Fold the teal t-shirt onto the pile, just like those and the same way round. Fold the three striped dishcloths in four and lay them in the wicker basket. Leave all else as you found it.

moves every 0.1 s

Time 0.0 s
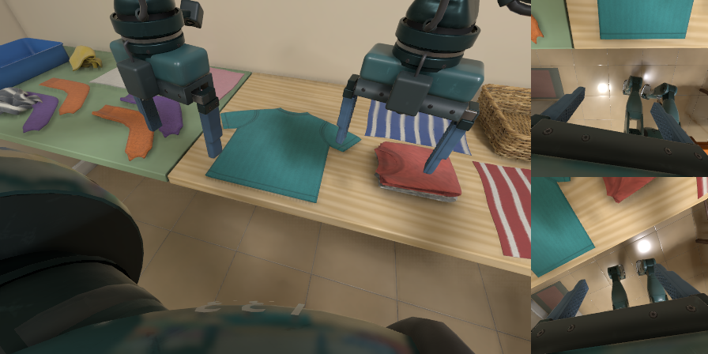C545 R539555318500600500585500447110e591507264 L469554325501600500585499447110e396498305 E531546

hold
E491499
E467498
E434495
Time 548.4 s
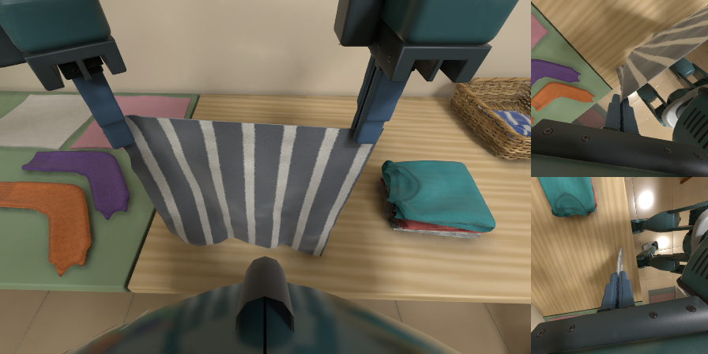C547 R522536298500600501499501400002e595487282 L463538299500600500557500418002e391500287 E500548

R502511493499499500500e504501498 L499512494
R501513502e502504503 L499513503
R501514511e500506506 L499513511
R501513515 L499512515
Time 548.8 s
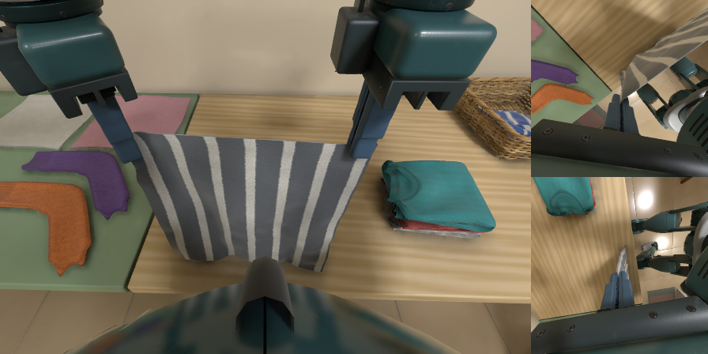C547 R522541300500600500499500400002e596488283 L463543301500600499557499418002e390502287 E500548

R501509516 L499509517500499501500e502502504
R501507518 L499507518
R501506519 L499505518501499500500
R501506519 L499506518
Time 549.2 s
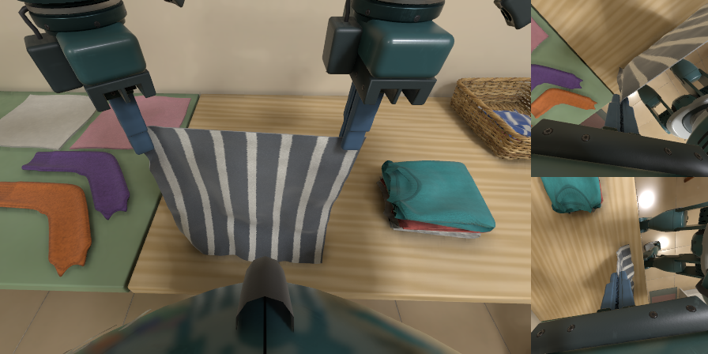C547 R522544307499600500499500400002e595490286 L463546308500600499558499419002e391503289 E500548

R501506518 L499506518500498500500
R501507518 L499507518
R501508517 L499507518500498501500
R501508517 L499508518
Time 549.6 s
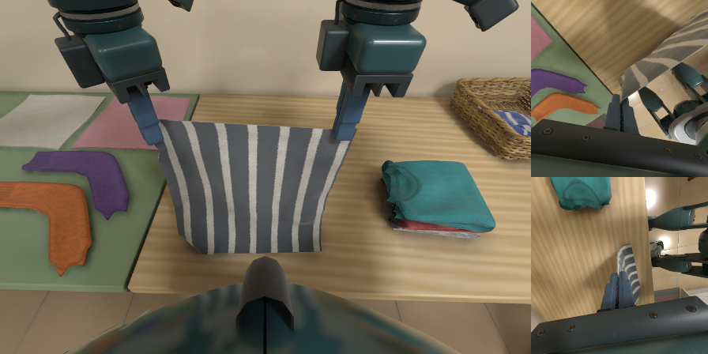C547 R522547314499600500499500400002e594492289 L463549315500600499560499420002e393505292 E500548

R501508517 L499508517500498500500
R501508517 L499509517e503501503
R501510517 L499509517501498500500e503501503
R501510516 L499509516501498501500
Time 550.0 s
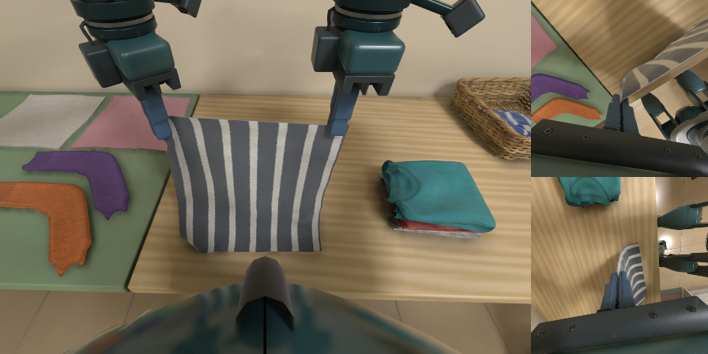C547 R522551321499600500499500400002e592495292 L463553322500600500562500422002e394507294 E500548

R501511516 L499511516500497500500
R501511516 L499511516500497500500
R501511516e496503505 L499511516
R502512515 L499511515500498501500
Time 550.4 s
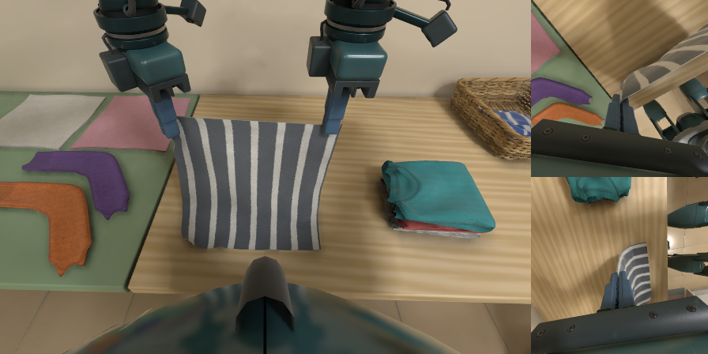C547 R522555327499600500499500400002e591497294 L463557328500600499565499424002e396509296 E500548

R502512515 L499512515500497500500
R501513515 L499513515
R501512515 L498513515500498500500
R501512514 L498512514500498501500
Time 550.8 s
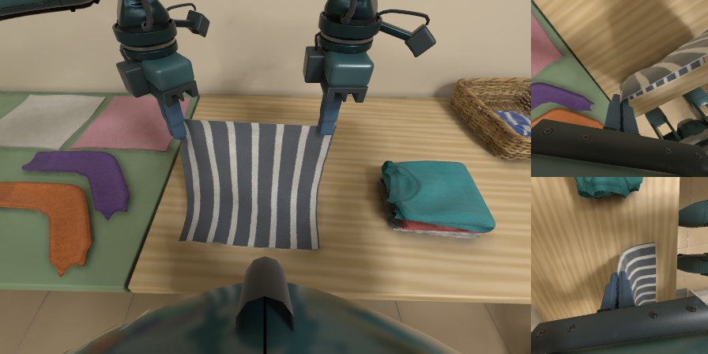C547 R522560333499600500499500400002e589500297 L463563334500600499567499426002e397512298 E500548

R502513514 L499512514500497501500
R502513514 L499513514
R501513514 L498513514501498500500
R501513513 L498513513501498500500
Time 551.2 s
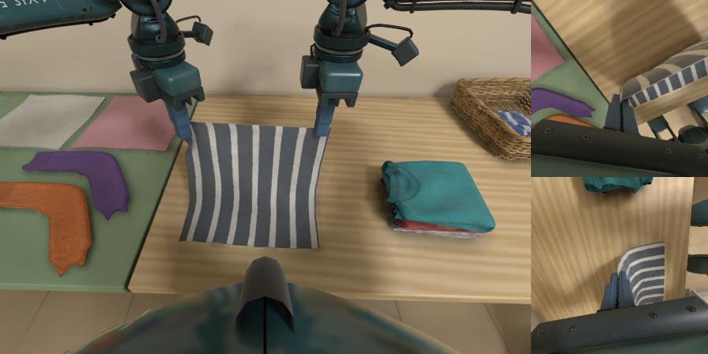C547 R522565339499600500499500400002e587503300 L463568340500600500569499428002e399514301 E500548

R502512512 L499512512500497500500
R502511511 L499511511
R502510510 L498510510500498501500
R501509508 L498508508
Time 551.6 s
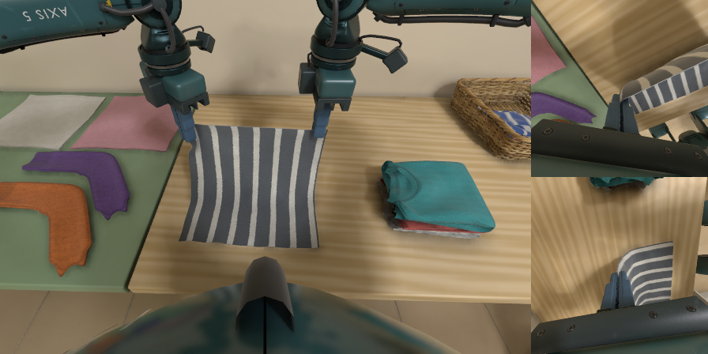C547 R522569343499600499499499400002e585506302 L464572344500600499571499430002e401517302 E500548

R502508507 L498507507
R502506505 L498505506500499500500
R501504504 L498504504
hold
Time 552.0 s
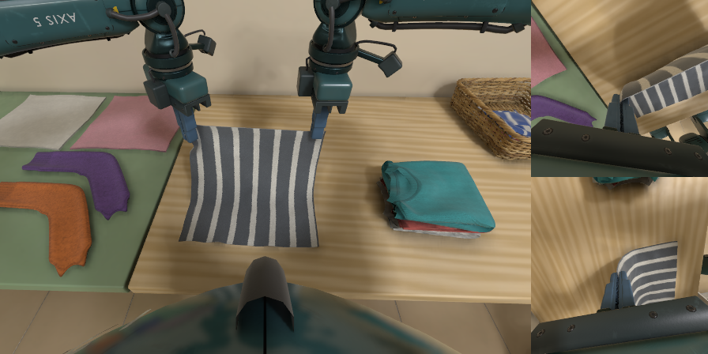C547 R522571345499600500499500400002e585507303 L464574345500600499571499430002e402518303 E500548

hold
L499501501
hold
R502501501
L498500501
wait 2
R501501498 L498501499
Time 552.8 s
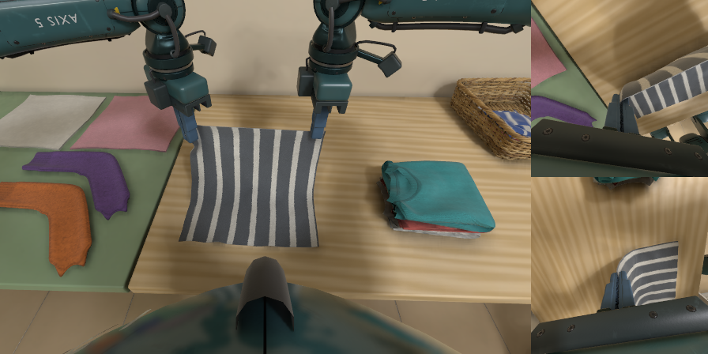C547 R522572345499600500499500400002e584507303 L464574346500600499571499430002e402518303 E500548

R501502495 L498501497
R501502492500501499500 L499502494501500501500
R501502490 L499503492
R500503488 L499504490500501500500e495497496
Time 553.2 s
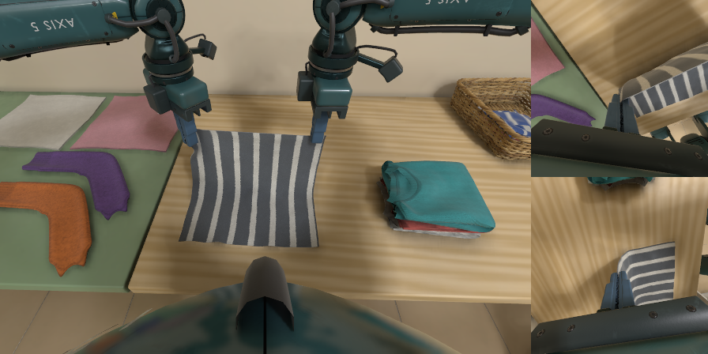C547 R522572342499600500499500400002e585507302 L464575343500600500571500430002e401518303 E500548

R499504486500500499500 L499504489500502500500
R499505484e502496497 L499504487
R499505483e503494496 L499505486500502501500
R499504483e503496497 L500505485500503500500
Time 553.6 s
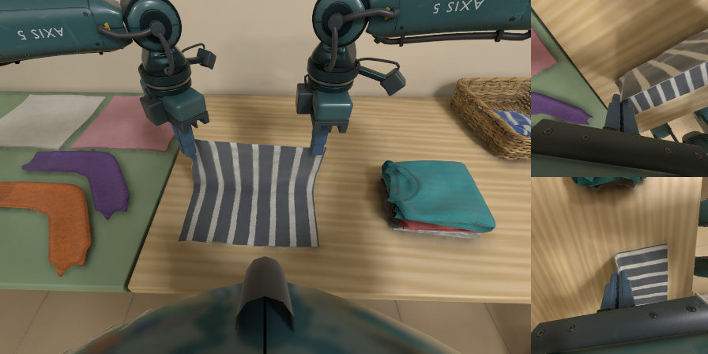C547 R521574335500600500499500400002e587505301 L463577338499600500569500428002e399517301 E500548

R499505483 L500505485500503500500
R499506483 L500505485500502500500
R499506483 L500505485500503500500
R499507484 L500506485500503500500
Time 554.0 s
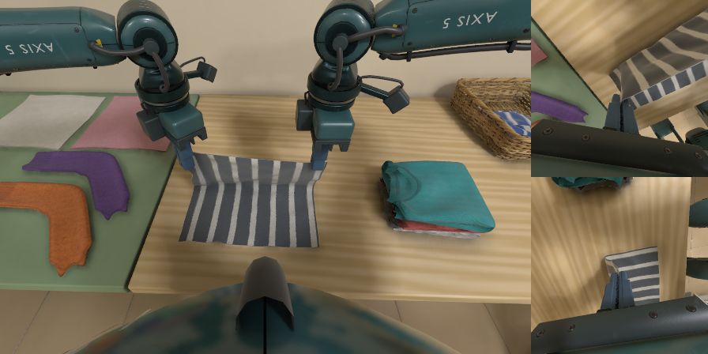C547 R521576328500600500499500400002e589505300 L463579331500600500566501425002e396518299 E500548

R499508484 L500507486500503500500
R499509485 L500509487500503500500
R500510485 L500509488500503500500
R500511485 L500510488500502500500
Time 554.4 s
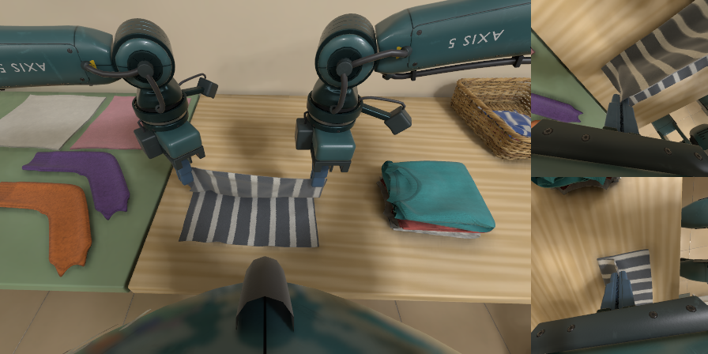C547 R520580322500600500499500400002e590506300 L463582325500600501563501422002e394520298 E500548

R500511486 L500510488500502500500
R500511487 L500511489500503500500
R499512487 L500511489500503500500
R500513488 L500512489500503500500
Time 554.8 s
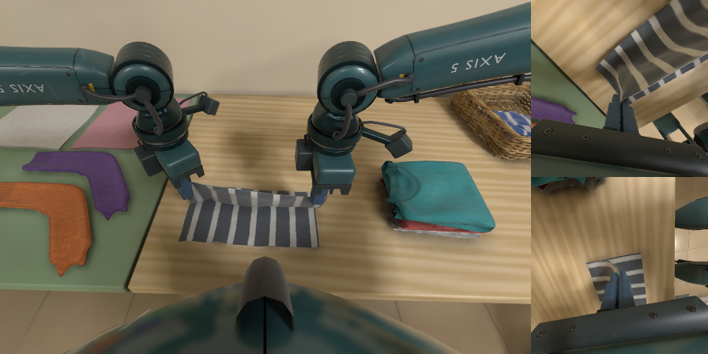C547 R520585316500600500499500400002e590507300 L463587320500600501560501420002e393522298 E500548

R500514489 L500513490500503500500
R500514489 L500513491500503500500
R500515489e496502502 L500512491500503500500
R500515490 L500513491
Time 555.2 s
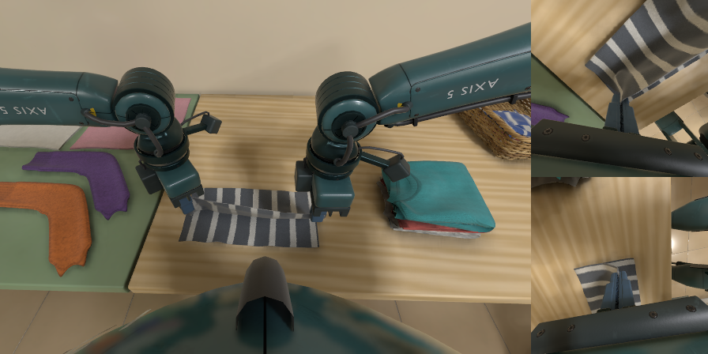C547 R520591311500600500499500400002e589509301 L463592316500600501556501417002e392524298 E500548

R500514491 L500514492500502500500e501504501
R500515492 L500514493500502500500e501502501
R500515493 L500513494500502500500
R500513494 L500512495500502500500
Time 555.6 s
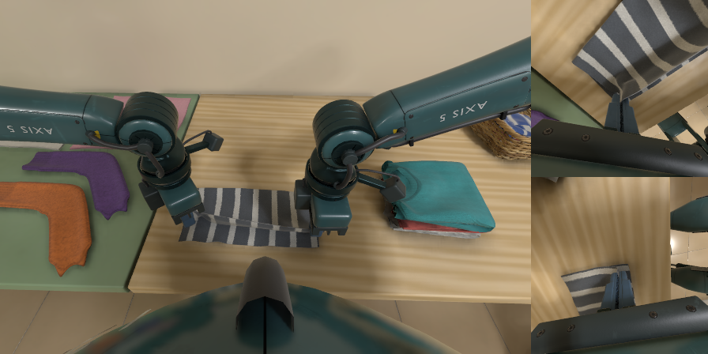C547 R520597308500600500498500400002e588511302 L463598313500600500554501416002e392526298 E500548

R500511496 L500510496500502500500
R500508498 L500507497
R500506499 L500505499
hold
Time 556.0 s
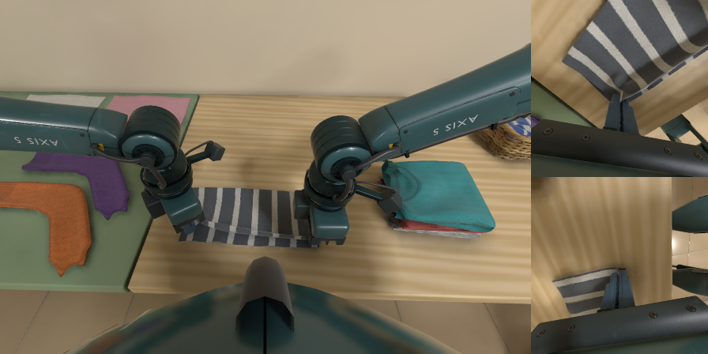C547 R520601307500600500499500400002e587513303 L463601312500600501553501415002e392528298 E500548

L500501500
R500500500
hold
R500500500500500500510 L500500499500500500510
R500500498500500500507 L500500498500500500507
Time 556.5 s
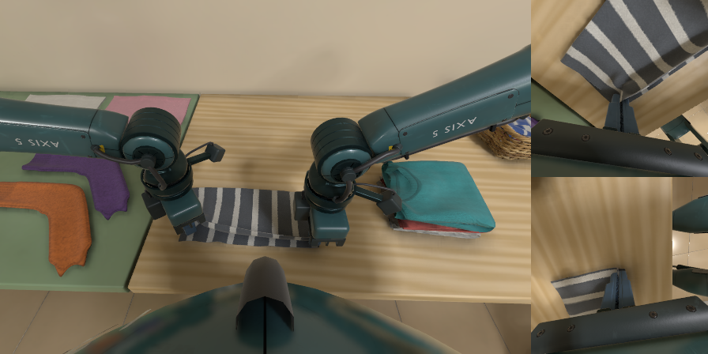C547 R520602306500600500499500400007e587513304 L463601312500600500553501415007e392528298 E500548

R500500497500500500513 L499500497500500500513
R500500496 L499500497
R500500496500500500512 L499501496500500500513
R500500496 L500501496
